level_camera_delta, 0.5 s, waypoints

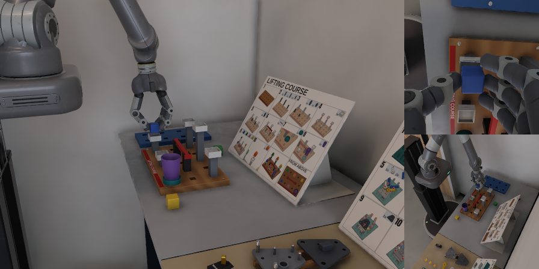R -167 359 1179, 6 100 2, 94 -6 33, 26, tips 0 -25 176, 30 19 177, 0 25 179, -30 22 177. Base. Camera 1282, 0 32 95, 100 1 0

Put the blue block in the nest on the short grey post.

R501519500500500500486t500501500i500501500m500495499r500501500 B500500500
